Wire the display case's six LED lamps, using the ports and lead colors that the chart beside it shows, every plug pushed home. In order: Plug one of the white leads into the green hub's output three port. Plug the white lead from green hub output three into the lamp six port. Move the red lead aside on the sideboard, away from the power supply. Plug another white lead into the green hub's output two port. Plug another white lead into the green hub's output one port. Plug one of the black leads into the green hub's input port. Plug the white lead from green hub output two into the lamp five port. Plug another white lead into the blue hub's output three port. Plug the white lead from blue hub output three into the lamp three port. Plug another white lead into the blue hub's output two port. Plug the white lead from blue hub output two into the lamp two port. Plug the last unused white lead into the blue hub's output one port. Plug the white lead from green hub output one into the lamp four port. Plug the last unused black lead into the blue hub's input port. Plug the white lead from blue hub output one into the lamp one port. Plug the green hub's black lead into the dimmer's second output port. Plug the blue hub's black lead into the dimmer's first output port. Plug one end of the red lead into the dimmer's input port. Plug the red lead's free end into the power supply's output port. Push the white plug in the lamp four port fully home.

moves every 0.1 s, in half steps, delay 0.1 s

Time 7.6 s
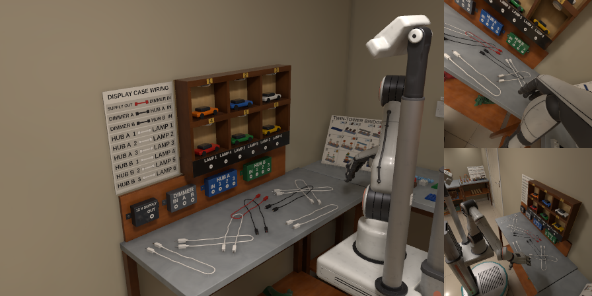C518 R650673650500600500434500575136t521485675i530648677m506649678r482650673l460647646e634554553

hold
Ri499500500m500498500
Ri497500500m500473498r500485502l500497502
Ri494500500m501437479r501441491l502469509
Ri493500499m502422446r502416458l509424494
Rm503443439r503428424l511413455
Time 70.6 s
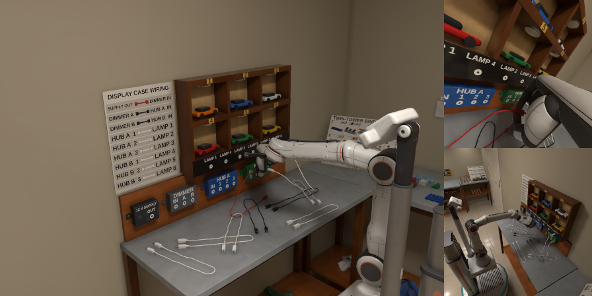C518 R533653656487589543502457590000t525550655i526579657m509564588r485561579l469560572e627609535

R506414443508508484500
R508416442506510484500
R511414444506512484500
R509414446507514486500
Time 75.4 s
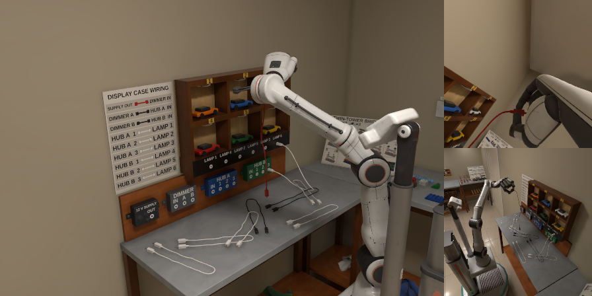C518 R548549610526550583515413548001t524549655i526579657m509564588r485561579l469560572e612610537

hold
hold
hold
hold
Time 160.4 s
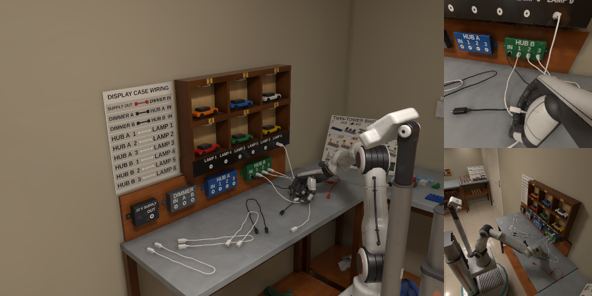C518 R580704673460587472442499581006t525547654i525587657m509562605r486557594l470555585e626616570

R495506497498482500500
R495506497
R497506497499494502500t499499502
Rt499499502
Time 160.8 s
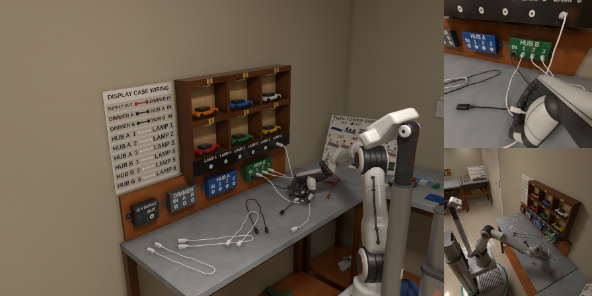C518 R580704673462587468435499576006t524547654i525587657m509561606r486557594l470555585e626618574

R499506496498500500500
Rr499499500
R497506497
Rt500501501i500496499
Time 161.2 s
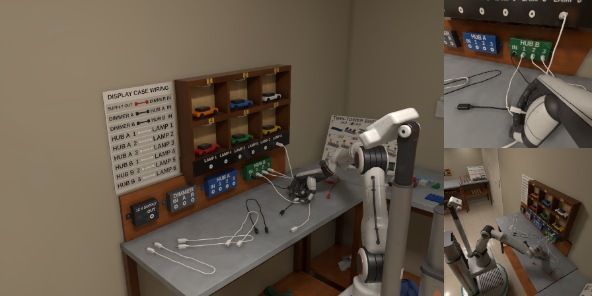C518 R580704673462587468435500576005t524547654i525587657m509561606r485557594l470555585e626618574

R497504497t500504501i501494500r501500500
R498502499
Rt500499501i500500499
R500502498t500503498i501495497m500500498r500501498l500500499
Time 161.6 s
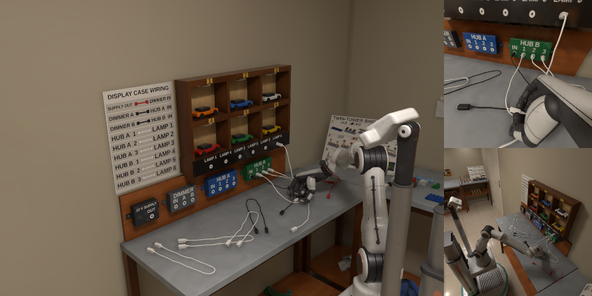C518 R580704673462587468435500576002t525549655i526583658m509561606r486557594l470555585e626618574

Rt500504498i501494497m500500496r500500496l501501497
Rt500505498m500499495r500500496l501501496
R500500498t500505498i501494497m500500495r500500496l501501496
Rt500506498i501494497m500500495r500500496l500500496
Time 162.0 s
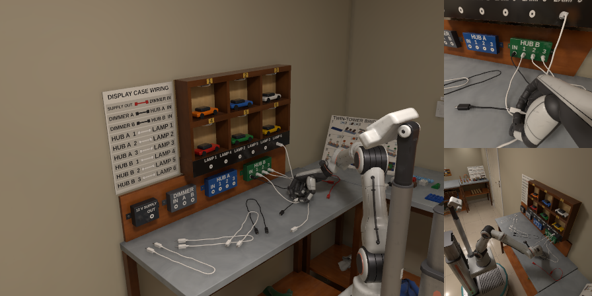C518 R580704673462587468435500576000t525550654i526582657m509561601r486557590l470556581e626618574

Ri501493497m500500496r500500496l500501497
Rt501507498m500500496r500501496l500501497
Ri501492496m500501496l500501497
R500498498t501508497i501491495r499501497l500501497
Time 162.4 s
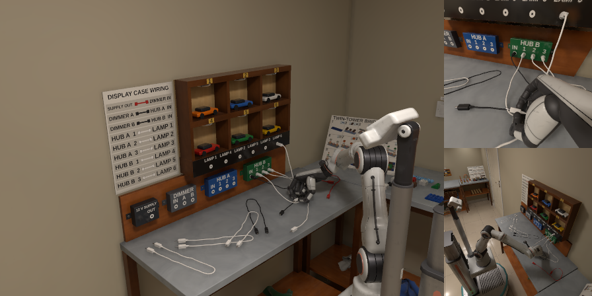C518 R580704673462587468435500576000t525551654i526581657m509562595r486558585l469557577e626618574

R500494498t501509497i502490495m500501497r499501497l500501497
R493488498t501507497i502492496m500501496r500501497
R481490499t501504499i501495498r500501497l500501498
R469496499t500503500r500502498
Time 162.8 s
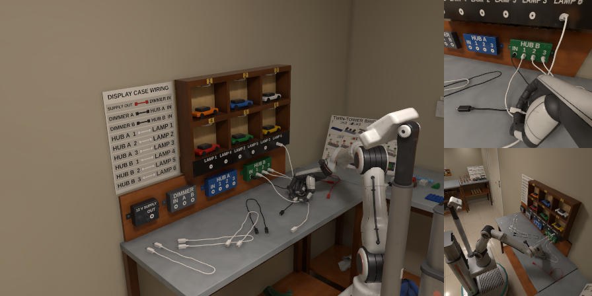C518 R578703673462587468435500576000t524551654i526582657m509563591r486559582l469558574e625617573

R477504499
R492508500m500500501l501500500
Rt501504498
R500502498
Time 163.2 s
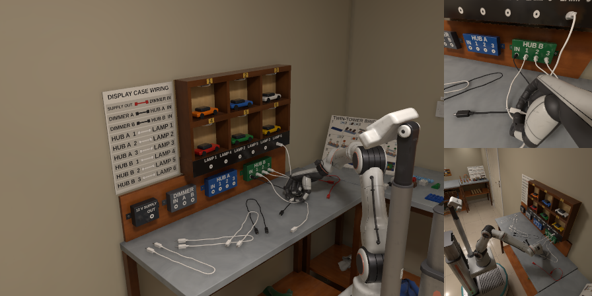C518 R575704673462587468435500576001t524550655i526581657m509563591r486560581l469559573e625618574

Rt501505498i501494497m500500499
Rt501506498r500501499
Ri501493497
Rt501504499i501496498m500500503r500499502l501499502
Rt500501500i500500499m500499508r500498506l501497504
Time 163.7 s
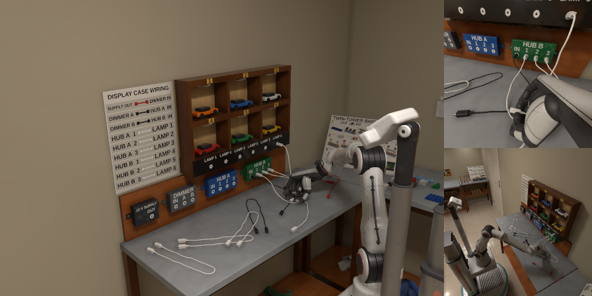C518 R575704673462587468435500576000t524550654i526581657m509563591r486561581l469559573e625618574

Rt500499500i500503499m500501511r500497511l501497510
Rt500498500m500499510
Ri499502499m500500507r500499509
Ri499501500m500499505l500500503
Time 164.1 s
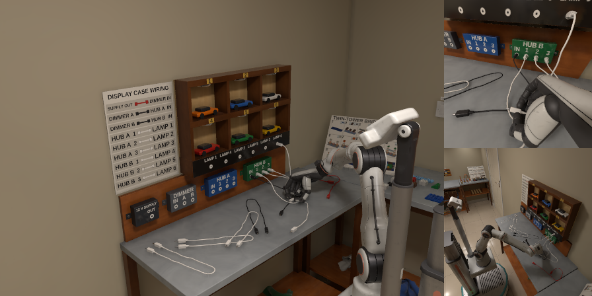C518 R575704673462587468435500576003t524549654i526584656m509562603r486557592l470556583e625618574

Rr499499505
R500500498t500499501
R501504498i500499500r500500501
R501506498r500500498
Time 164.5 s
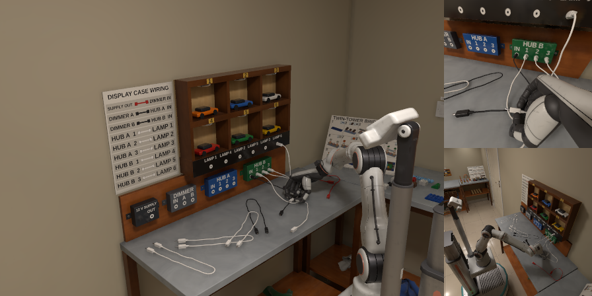C518 R575704673462587468435500576003t525549654i525585657m509562605r485556597l470555585e625618574

R500506498
Rr500500498
hold
Rt499498502
hold
R497506497500492502500
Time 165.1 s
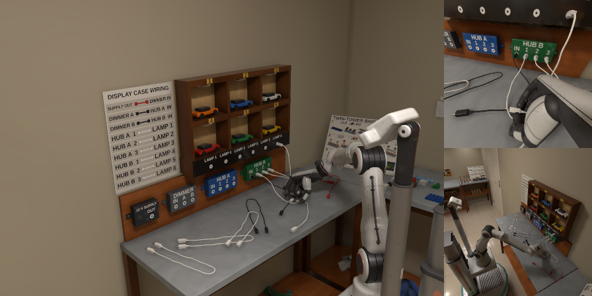C518 R575704673462587468435500576003t525549654i525585657m509562605r486557595l470555585e625618574

R497506497500482502500t498498502
R495506497498480500500
R495506497500480500500
hold
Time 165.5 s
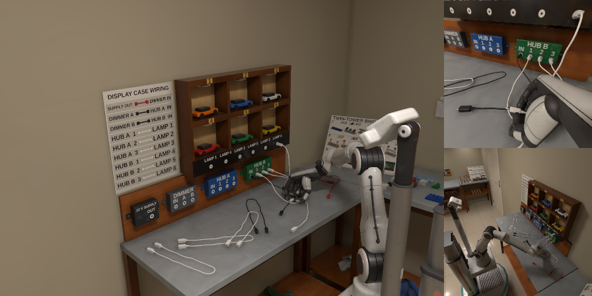C518 R574704673466587463427500568003t525549654i525585657m509562605r486557595l470555585e624621580

hold
hold
Rt497498502
hold
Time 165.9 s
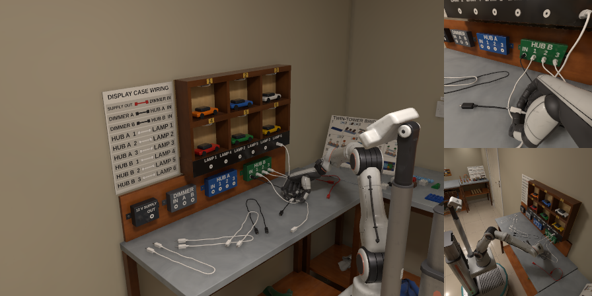C518 R574704673467587462425500566003t525549655i525585657m509562605r486557595l470555585e624621580

R500504498t499504501i501495500
R500502498t499504500
Rt499504500i500495500
R500502498t500504498i501496498m500500499r500501498l500500499
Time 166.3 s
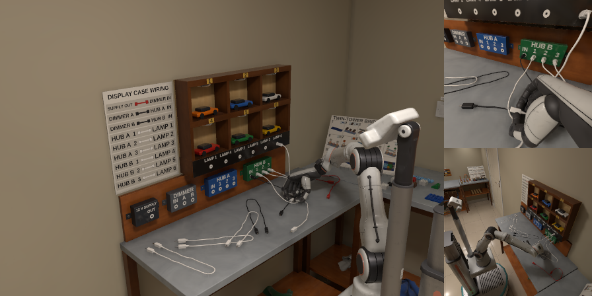C518 R574704673467587462425500566001t525550655i526582657m509562605r486557595l470555585e624621580

R500500498t500509496i501492495m500500495r500500496l501500496
Rt500512494i502489493r500500496
R500498498i502489494m500500495r500500496l501501496
R500498498t501511496m500500495r500500496l501501496
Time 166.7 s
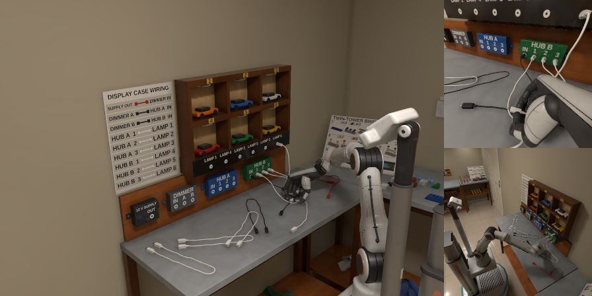C518 R574704673467587462425500566000t525552653i526582657m509562601r486557591l470556581e624621580

Rr500500496
Rm500500496r500501496l501501497
Rm500500496r500501496l500501497
hold
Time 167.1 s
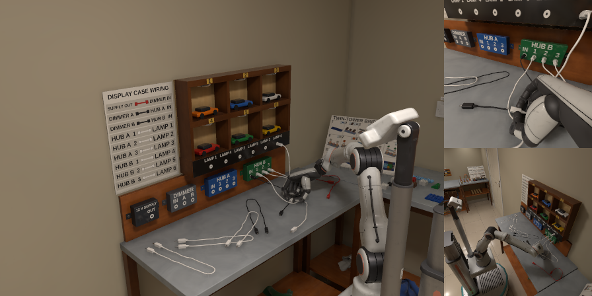C518 R574704673467587462424500566000t525553654i526582657m509562596r486557586l470557577e624621580

Rm500500496r500501496l500501497
Rm500501496l500501497
hold
Rm500502498r499502498l500501498
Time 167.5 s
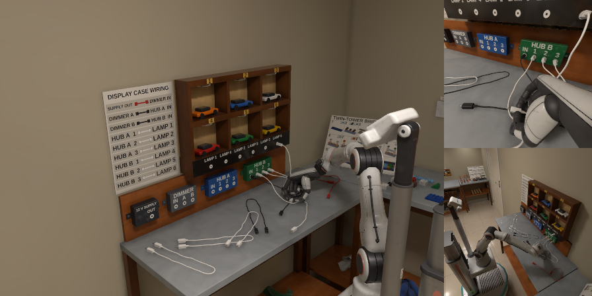C518 R574704673467587462425500566000t525553654i526582657m509563591r486558582l469558573e624621580

Ri502488494
R500480498t502515493i503484491
R501454496498500500500i503483491r500502499
R498436482494510493500t502516493
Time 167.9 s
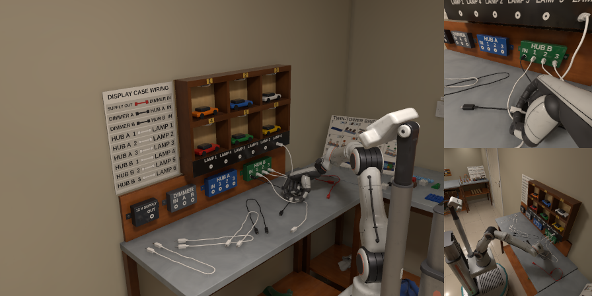C518 R574700672467586462425500566000t525553653i525582657m509564589r486560580l469559572e624620579

R495436464488522486500
R490438461487530481500
R487444472486534479500
R485452481489534480500
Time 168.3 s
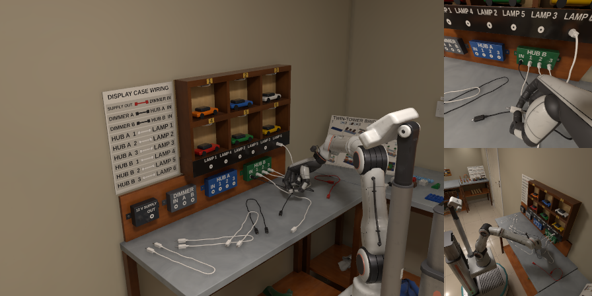C518 R572687666469587461441515580000t525554653i525582658m509564589r486561580l469559572e623614565

R484456485491536482500
R485458487492538483500
R485460489494538485500
R484460492499538486500
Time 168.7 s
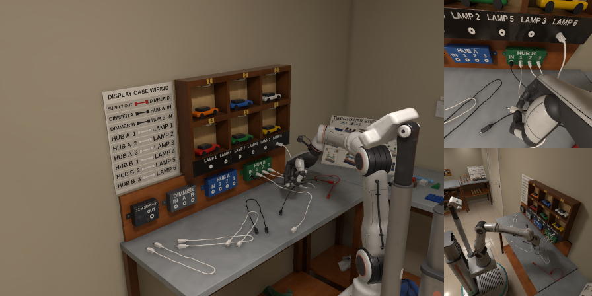C518 R569678663469588464469526591000t525554653i525582658m509564589r486561580l469559572e622611556

R484460492501538487500
R484464494501538489500
R484464494502540491500
R482464494504538493500
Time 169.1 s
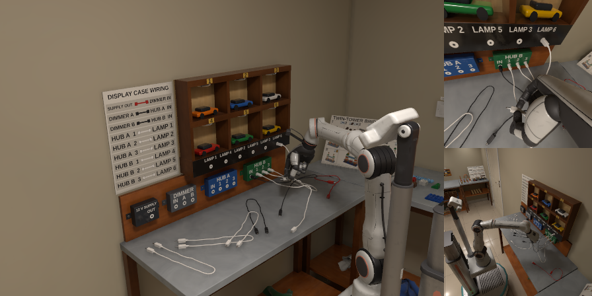C518 R565670663466590474500527596000t525554653i525582658m509564589r486561580l469559572e621610548

R482464494507538494500
R482466494509538496500
R482466494512538497500
R481468497512540497500
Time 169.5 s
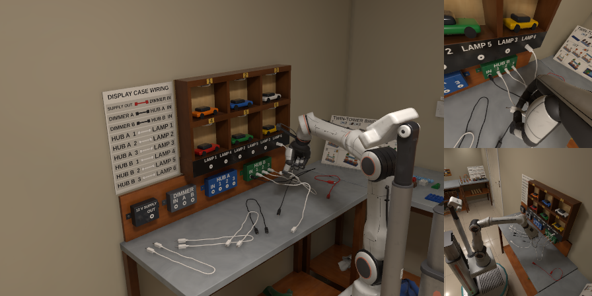C518 R561663663463593491529520594000t525554653i525582658m509564589r486561580l469559572e622610542

R479468497512540499500
R479470499515538501500
R477470499517538504500
R472470503520540505500
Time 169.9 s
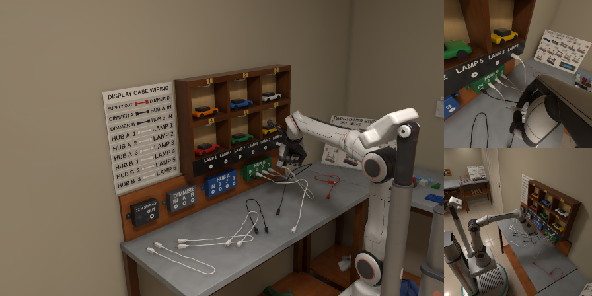C518 R557656664462592514556511582000t525554653i525582658m509564589r486561580l469559572e623609540

R467472508520540505500
R456474521520538507500
R443476537523538509500
R438484548518528508500
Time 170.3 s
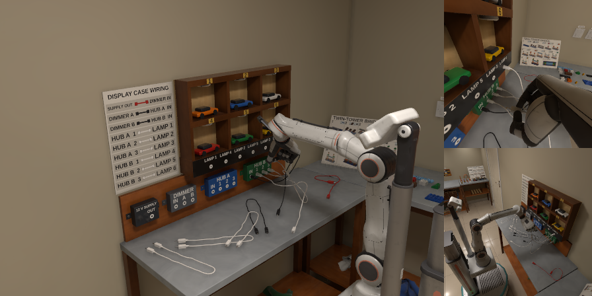C518 R547649670465585539577502563000t525554653i525582658m509564589r486561580l469559572e617610545

R443494551509514504500
R456500548
R470502536
R484500520500498502500
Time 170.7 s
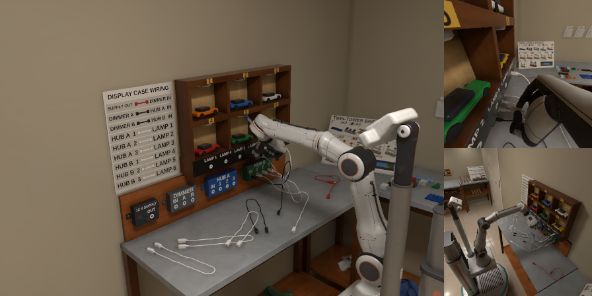C518 R537648680467583545581501558000t525554653i525582658m509564589r486561580l469559572e605614556

hold
hold
hold
hold
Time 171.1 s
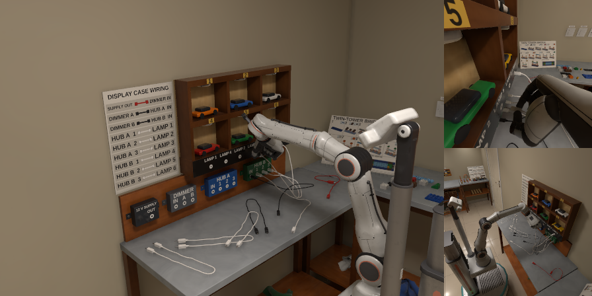C518 R536648681466583545581502559000t525554653i525582658m509564589r486561580l469559572e605614556

hold
R502498500
R504498501
hold
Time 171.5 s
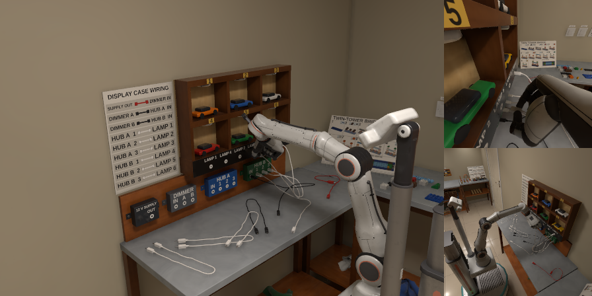C518 R536649681466583545581502559000t525554653i525582658m509564589r486561580l469559572e605614556

hold
hold
R497498505
R494498510500498500500
R496500509
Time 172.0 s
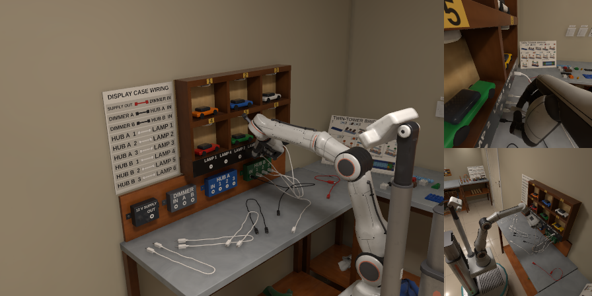C518 R536648682466583545581502559000t525554653i525582658m509564589r486561580l469559572e604614557

R498498507
R497496505500500500500
R497498503
R497498503
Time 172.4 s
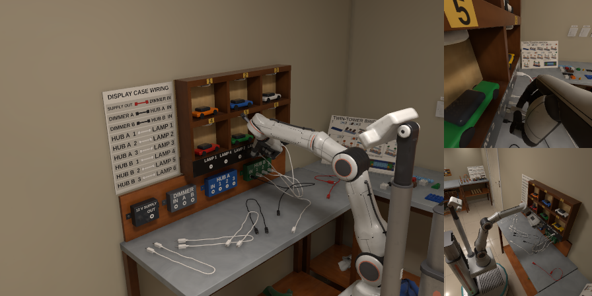C518 R534649683466583544580502559000t525554653i525582658m509564589r486561580l469559572e603615559

R497498505
hold
Rt501511495i503486492m500500499r499500499
hold
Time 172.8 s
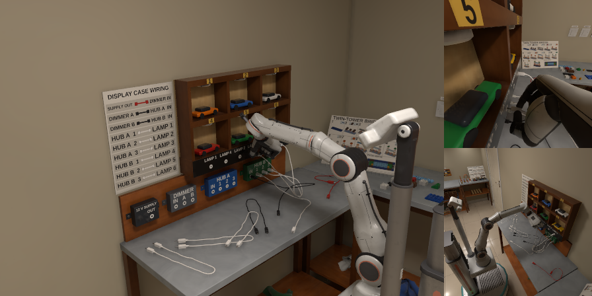C518 R534649684466583544580502559000t525554653i525582658m509564589r486561580l469559572e602615560

Rt501513494i503484490
Rt502515493i504482489
hold
Ri503482490
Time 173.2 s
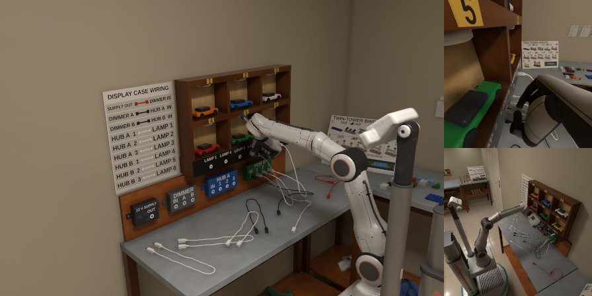C518 R534649684466583544581502559000t525554653i528582658m509564588r485561579l469559572e602615560

hold
hold
Rt502511495i503486492
Rt502509496i503487493r500501499
